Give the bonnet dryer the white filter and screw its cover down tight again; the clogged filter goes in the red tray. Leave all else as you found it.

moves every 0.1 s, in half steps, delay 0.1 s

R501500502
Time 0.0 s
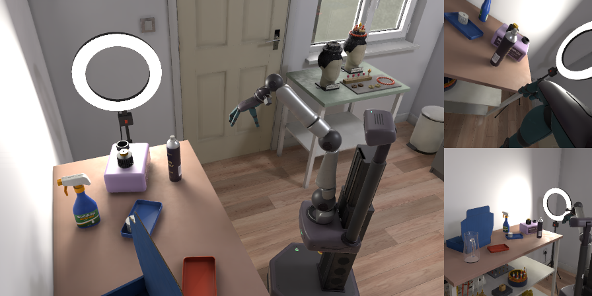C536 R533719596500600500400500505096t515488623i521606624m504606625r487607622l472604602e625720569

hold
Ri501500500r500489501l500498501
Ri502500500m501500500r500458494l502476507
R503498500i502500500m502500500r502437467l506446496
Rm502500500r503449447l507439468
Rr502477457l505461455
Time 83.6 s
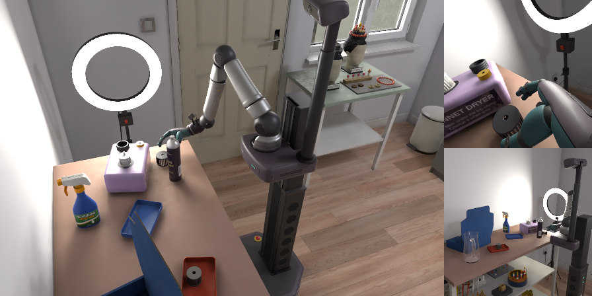C536 R440763606454558432417500556084t515497624i524596626m506596625r490541566l479539559e508650625

R479548466t500503500i500498500
R482540470t500508501i500497501m500496500r500500499l500500499
R489532478t500499499i500499500m500499500r500500501l500500501
R494518487t500504500i500497500m500497500r500500499l500500499
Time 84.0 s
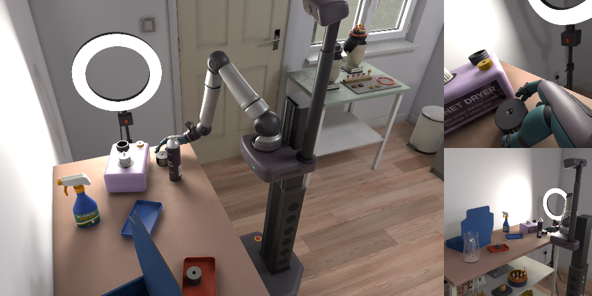C536 R436770601454558432417500556074t515504625i524593626m506592625r490541565l479539559e502657626

R499508493t500496499i500501499m500502500r500500501l500500501
hold
hold
hold
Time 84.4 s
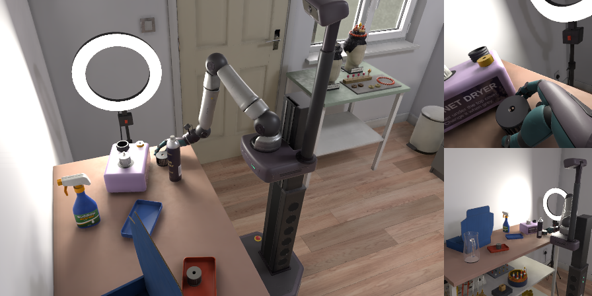C536 R435772600454558432417500556078t515501624i524593625m506593625r490541566l479539560e500659626

Rt500506500i500494500m500495500
R501498502499498498500t500506500
Rt500506500i500494500m500495500
R501498502500496500500t500505500i500495500m500495500
R502498499500496500500t500505500i500495500m500495500
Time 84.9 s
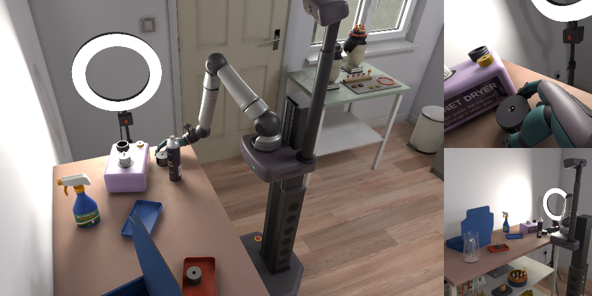C536 R435772600455558432417500556067t515506624i524587625m506589625r490541566l479539560e500659626

R502498499500494500500t500500501i500499500m500495500
Rt500505500i500498500m500499499l500500499
R503496500500496500500t501514499i500495500m500496499r500500497l500500498
R503486500t501522498i499491500m500493499l501500497
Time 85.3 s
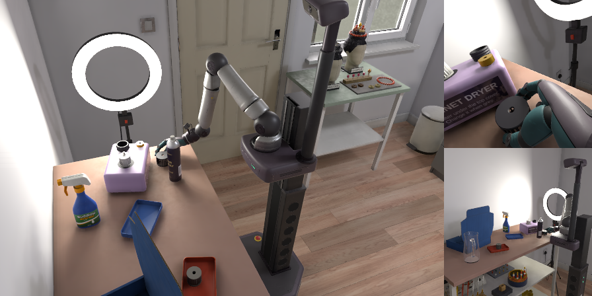C536 R435772600457558431415500553064t515506625i524585625m506585625r490541566l479539560e500659626

R503474500t501521498i499489500m500490499r500500497
R503460500t501521498i499487500m500488499r500500497l501501497
R502454499i499487499r500500497
R502462499i499488499r500500497l500500498
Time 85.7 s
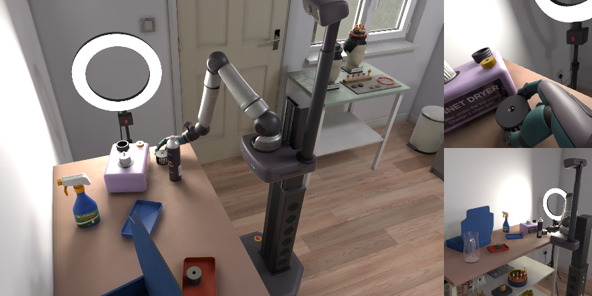C536 R435769600457558430415501553061t515509624i524585626m506586625r490540563l479539557e502656625

Rm500490498r500500497l500500498
hold
R503496500r500501497l500501498
hold
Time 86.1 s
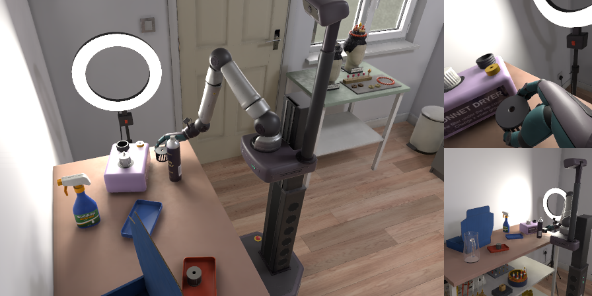C536 R435764600457558430415501553061t515508624i524584626m506585625r490540559l479540554e504653623

hold
R502462499500496500500r499501499l500501499
R499422498501494502500
R495382494501490502500e574414460
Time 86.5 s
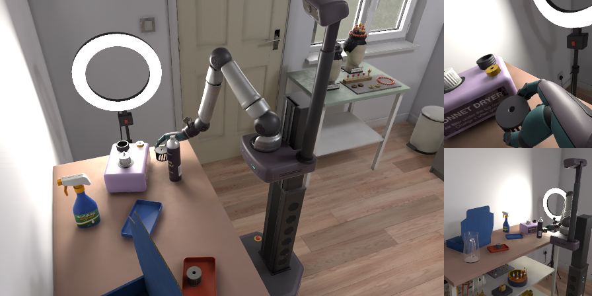C536 R435762600458558430415501552061t515508624i524584626m506585625r490542557l478541552e504652623

R492362488501490502500r500501499l500501499
R485354479500488500500
R474354470500488500500
R458362454500488500500
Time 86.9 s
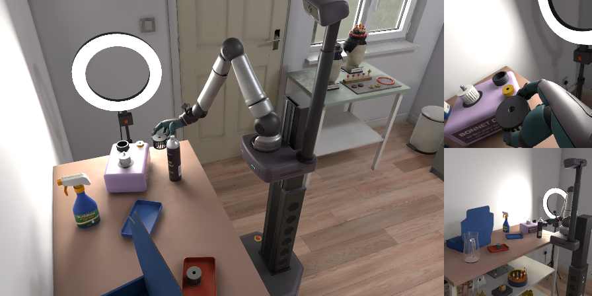C536 R433742598461558428412500547061t515508624i524584626m506585625r490543556l478542551e516638616

R444376437500488500500
R427404421498488501500
R414432405498488501500
R404462398498488501500
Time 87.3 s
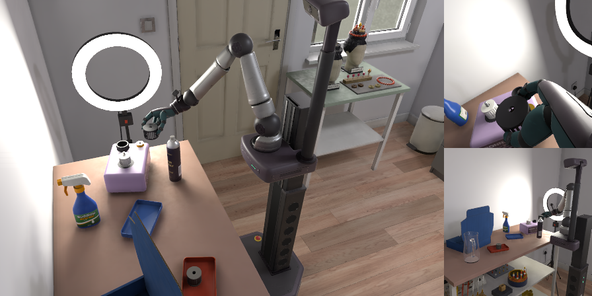C536 R425724588466558426409500542061t515508624i524584626m506585625r490543556l478542551e524630606

R401484390500490500500
R402502392500490500500e428536496
R409514396500490500500
R430524421500490500500
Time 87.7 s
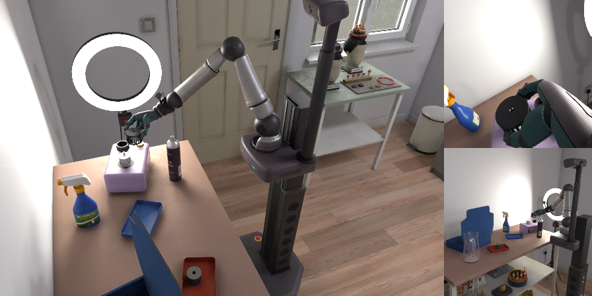C536 R409721572471558424407500536061t515508624i524584626m506585625r490543556l478542551e516633603

R450532445
R475526471
R491516487500498503500
hold
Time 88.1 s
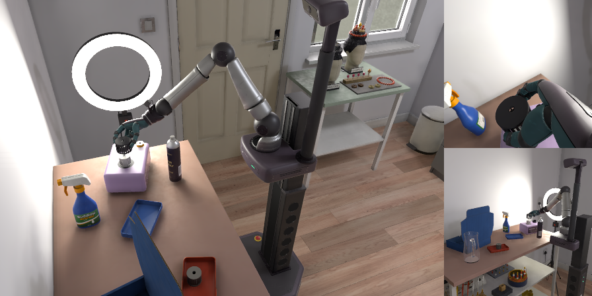C536 R401726563474558422405501532061t515508624i524584626m506585625r490543556l478542551e507639603

hold
R503498500500500500500
hold
hold
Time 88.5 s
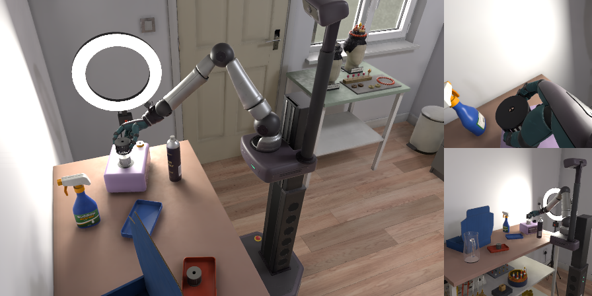C536 R401726563474557422405500532061t515508624i524584626m506585625r490543556l478542551e506640603

hold
R501502502
R501506502
R501514502
R501518502
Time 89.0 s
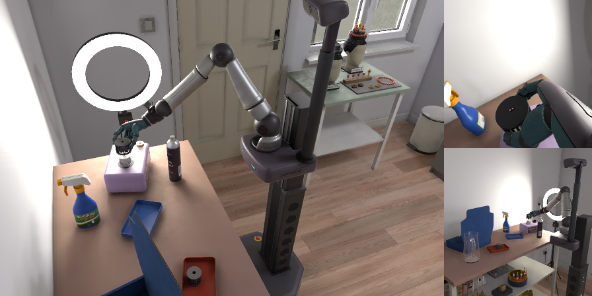C536 R401726563474557422405500532061t515508624i524584626m506585625r490543556l478542551e506640603

R503526500
R503530500
R503536500
R503540500
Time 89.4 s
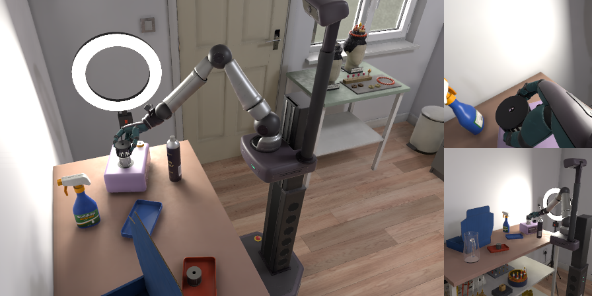C536 R401731563474557422405500532061t515508624i524584626m506585625r490543556l478542551e504641604

R503546500
R503546500
R503546500
R503542500
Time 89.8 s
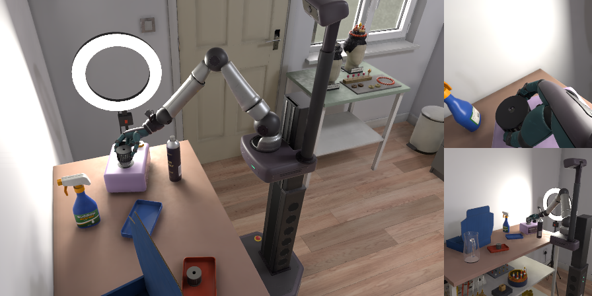C536 R401738563474557422405500532061t515508624i524584626m506585625r490543556l478542551e500645604

R503536500
R503530500
R503518500
hold
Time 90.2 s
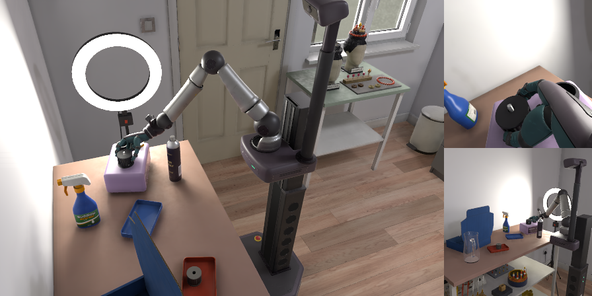C536 R401743563474557422405500532061t515508624i524584626m506585625r490543556l478542551e496648604

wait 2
R503498500t500517498i499492499m500493499
R504496502t500506500i500497500m500498500
R504494502t500499500i500501500m500501500
R504490505t500497500i500503500m500503500
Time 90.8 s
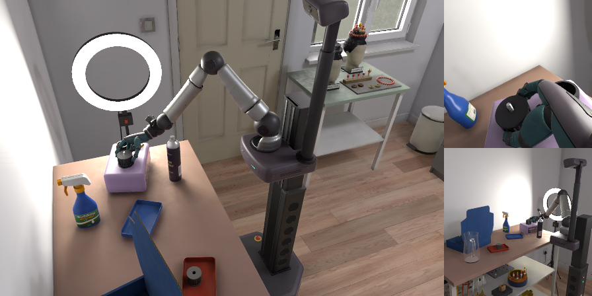C536 R401744563474557422405500532063t516508624i524585625m506586625r490543556l478542551e496649604

R506474510t500495500i500505500m500505500
R508456519t499490500i500510500m500510500r500500503l501498502e529478512
R510444523503496500500t499492500i500508500m500508500r500499504l500499503e537472516
R508440525507490499500t499496500m500504500r500498507l500499504e536472511
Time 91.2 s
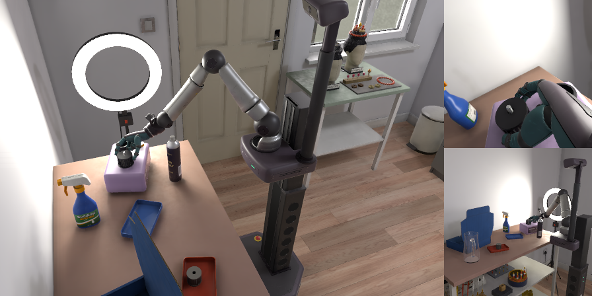C536 R401741564474557422405500532074t516502625i524591626m506591625r490543557l478542551e498647605

R506448526517474496500r500499504l500499503e523476493
R503460529527458495500r500501503l501498504e509484477
R504474536540440495500r500500502e490496467
R508482546550426497500r500500502l501499503e477506464
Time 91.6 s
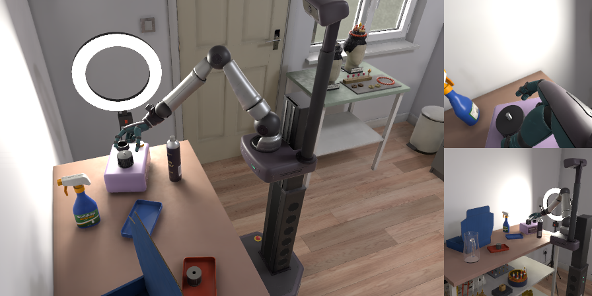C536 R402733568482563424402499522083t515498625i524596625m506596625r490541563l478540556e503643605

R514490556558418500500
R519496565561414506500r500499501
R523500567559414513500r500499501
R523504567557412520500r500499501
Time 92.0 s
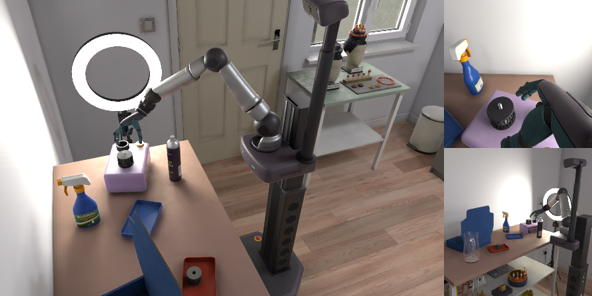C536 R404731576510582443402498481083t515498625i524596625m506595625r490541565l479539559e499644600

R525506563553412528500
R525510560550412534500
R526512554543416537500
R523518546537420540500
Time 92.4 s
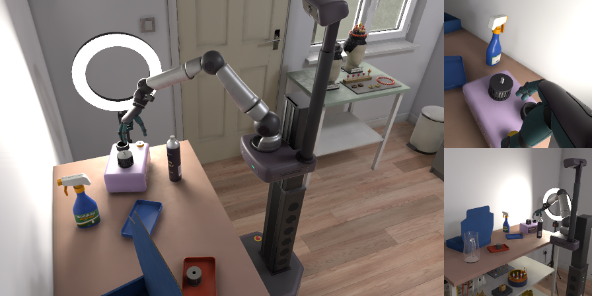C536 R408733588517596477422499438083t515498625i524596625m506595625r490540566l479539559e496647601

R519524531527436535500
R513530515518452527500
R508524506510472515500
hold
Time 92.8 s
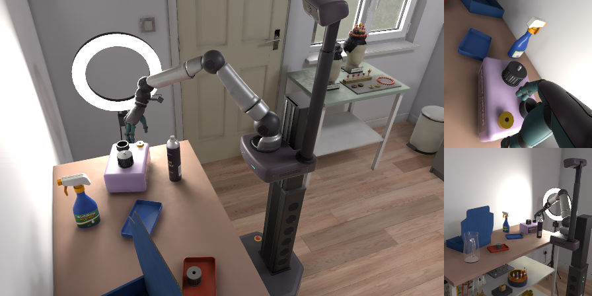C536 R410737594503600498450500413083t515498625i524596625m506595625r490540566l479539559e497648604

hold
hold
hold
R504510499t500504500i500495500m500495500
R504520499t500511500i500488500m500488500
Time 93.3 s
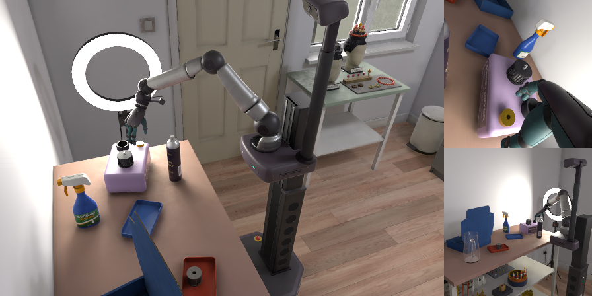C536 R410739595500600500456500410083t515498625i524596625m506595625r490540566l479539559e496648605

R504534499t500511500i500488500m500488500
R503540500t500510500i500489500m500489500
R503538500t500503500i500495500m500495500
R503532500t500503500i500496500m500496500
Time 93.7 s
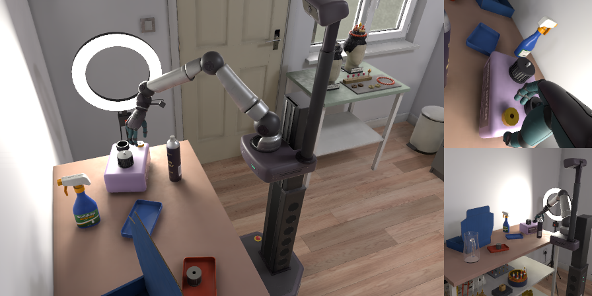C536 R410743595500600500456500410058t515509625i524583625m506583625r490540566l479539559e495650606

Rt500503500
Rm500499500
Ri499498500m500498500
Rt500508499i499496499m500496499r500500498l500501499
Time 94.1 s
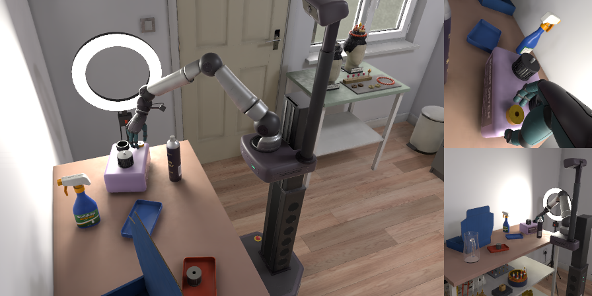C536 R410747595500600500456500410051t515513625i524579625m506579625r490540566l479539559e494651606

Rt500501500i500501500m500501500r500500501l500500501
Ri500502500m500502500r500500501l500500501
Rt500504500i500496500m500496500
R502500499498498501500t500505500i500495500m500495500
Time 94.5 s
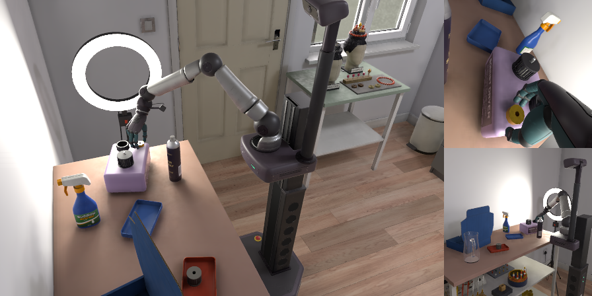C536 R410747595500600500456500410048t515515625i524579625m506579625r490540566l479539560e494651606

Rt500505500i500495500m500495500
R502500499498496501500t500504500i500496500m500495500
R503498500500496500500t500504500i500496500m500495500
R503498500500496500500t500504500i500496500m500495500
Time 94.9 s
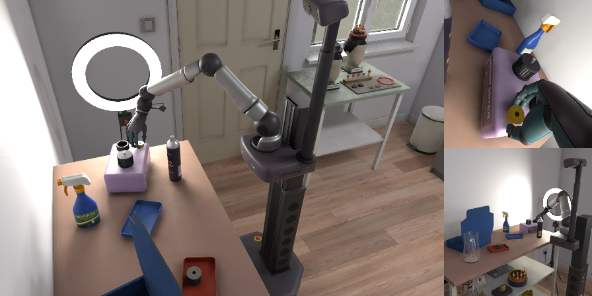C536 R410747595500600499457500410035t515522625i523572625m506571625r490540566l479539560e494652607

R503498500500496500500t500499500i500496500m500501500
R503498500500496500500t500499500i500495500m500501500
R503498500500494500500t500506499i500499500m500497499
Rt501518496i499495499m500491498r500500498l500501498
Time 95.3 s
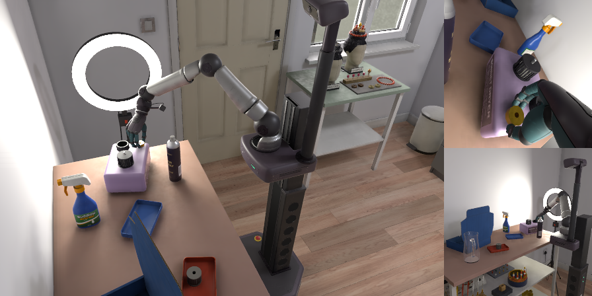C536 R410747595500600500459500409034t515521625i524568626m506571625r490540566l479539560e494652607

R503498497500496500500t502520495i499494498m500491497r500500497l501500497
R503498497501496502500t501516496l501500497
R503498497501496502500t501518496i499492498m500491497r500500497l501501497
R503498500500494500500t502520494i499490497m499489496r500500497l501500497
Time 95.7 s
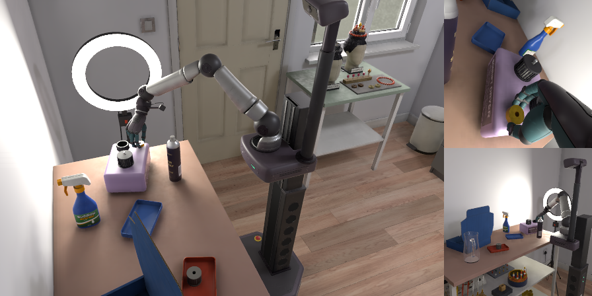C536 R410747595500600500461500408030t515524624i524568625m506569625r490540563l479539557e493653607

R503496500t502521494r500500497l500500498
R503486500500496500500r500500497l500500498
R503472500t502522494m500489496r500500497l500500498
R503458500i498489497l500501498
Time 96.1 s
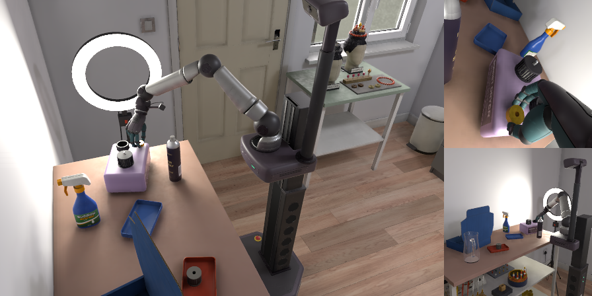C536 R410747595500600500464500407029t515525624i524568625m505569625r490540560l479540554e493653607

R504452499t502523493m500488496r500501498l500501498
R504462499
Rt502524493l500501499
R502490499i499488497r499501499
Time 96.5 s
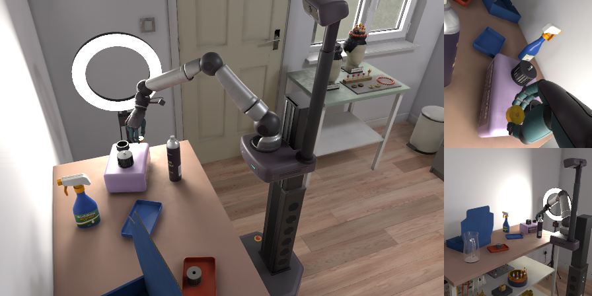C536 R410740595500600500464500407029t515525624i523568625m506569625r491541557l479541552e495651606

Rt502525492m500487496l500501499
Rt502526492r499501499
Ri498487496m500487495r500502499
R504494499t502527491m500486495
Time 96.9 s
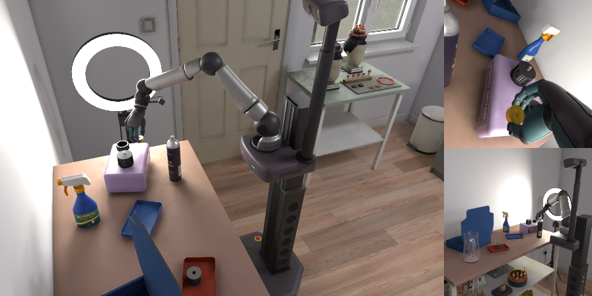C536 R410740595500600500464500407029t515525624i524568625m506569625r490542556l478542551e495650606

R502476496500492500500
R500456487500482500500t503528490
R491440465500468500500i498486496
R486434441500460500500
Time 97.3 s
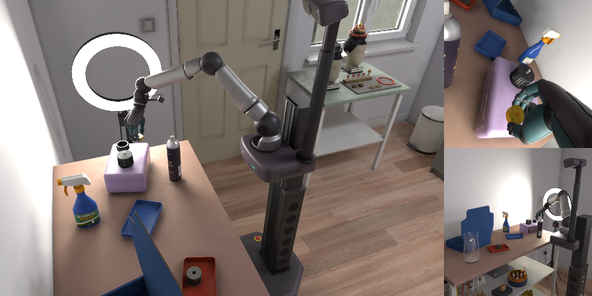C536 R410736594500600500469500405029t515525624i524568625m506569625r490543556l478542551e495650606

R478442416500454500500
R474450399500452500500
R470466388500452500500
R471476386500452500500
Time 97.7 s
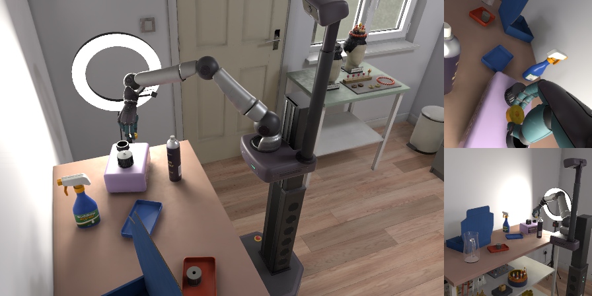C536 R406727581500600500492500400029t515525624i524568625m506569625r490543556l478542551e491653602

R473490392500452500500
R477502406500456500500
R484516432500464500500
R492524460500474500500
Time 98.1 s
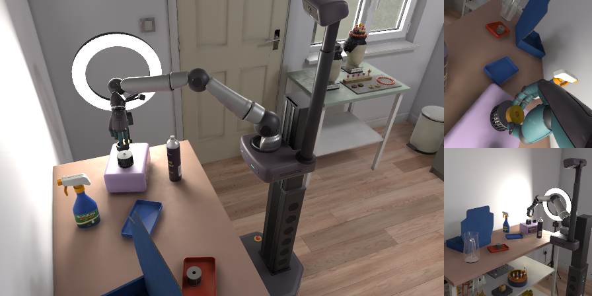C536 R401726565500600500517500402029t515525624i524568625m506569625r490543556l478542551e482663593

R499520480500484500500
hold
hold
hold
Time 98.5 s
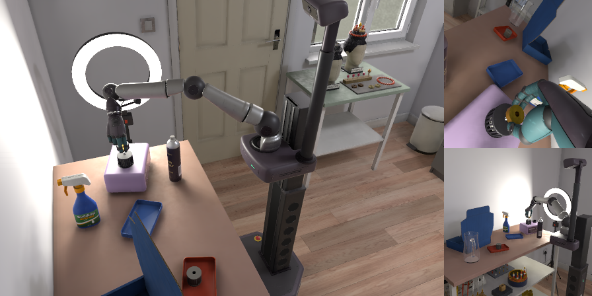C536 R400729561500600500526500404029t515525624i524568625m506569625r490543556l478542551e477670589

hold
R501502502
R501504504
R501508504
R503512503
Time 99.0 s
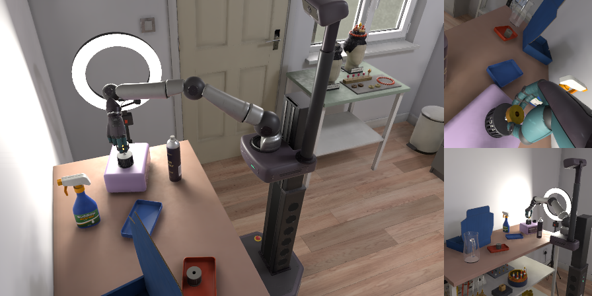C536 R400730562500600500527500404029t515525624i524568625m506569625r490543556l478542551e477671589

R504516502
R503516500t502528491m500485494
R503516500
R503516500
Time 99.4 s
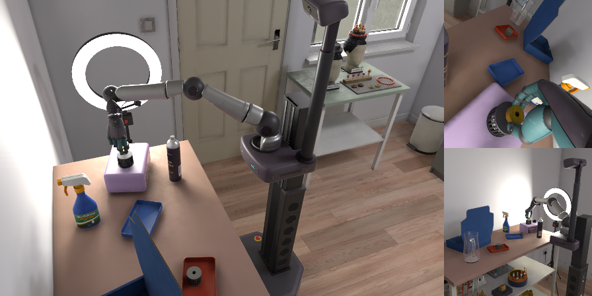C536 R400732562500600500527500404029t515525624i524568625m506569625r490543556l478542551e477671590

hold
hold
hold
hold
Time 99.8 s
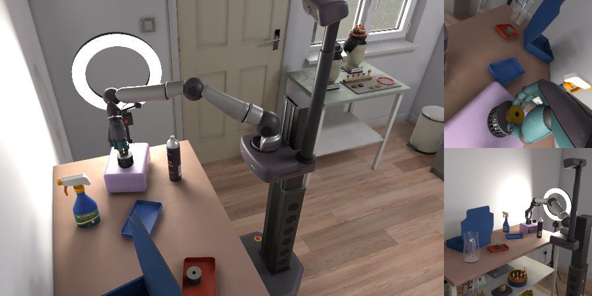C536 R400734561500600500527500404029t515525624i524568625m506569625r490543556l478542551e477672590

R505500503500514500500t503527491
R505502503500532500500t503525492i498487496m500486495
R507502505500566500500e549414514
R507500505500600500500t503524493i498488497m500487495
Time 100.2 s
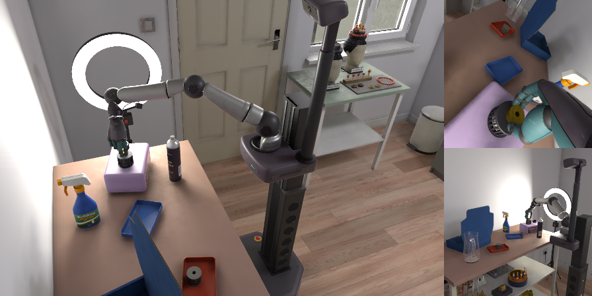C536 R400734561500600500518500402029t514525624i524568625m506569625r490543556l478542551e478669591

R507500505500626500500
R507500505501640502500t504523493
R505498503501644502500
R504496502501644502500
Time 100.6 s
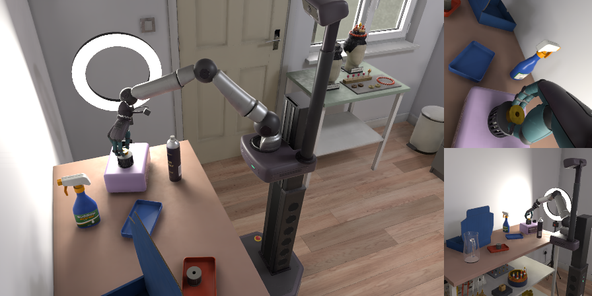C536 R400734561500600500456500410029t514525624i524568625m507570625r490543556l478542551e489652591

R504494502500640500500
R503494500500636500500
R504494499501630502500e549482324
R503492497501624502500
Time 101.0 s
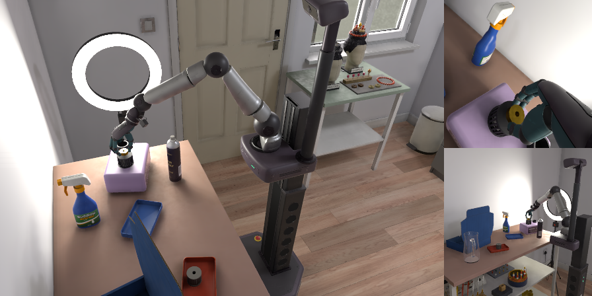C536 R400734561501600500407501463029t515525624i524568625m507570625r490543556l478542551e500639577

R505494496501622502500
R505496496501624502500
R506498495503630503500
R506500495504636502500t504522494
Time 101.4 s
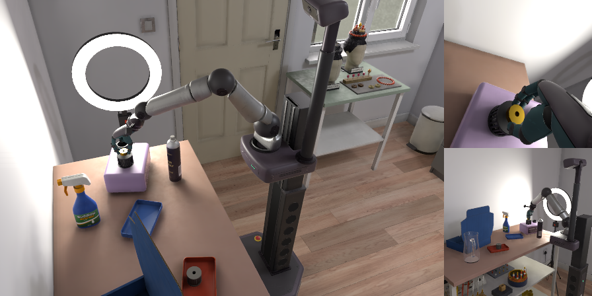C536 R400734561501600499404502527029t515525624i524568625m507569625r490543556l478542551e506643547

R507502496504642502500
R506502498503644500500
R506502498503644500500e426646466
R504502499503644500500
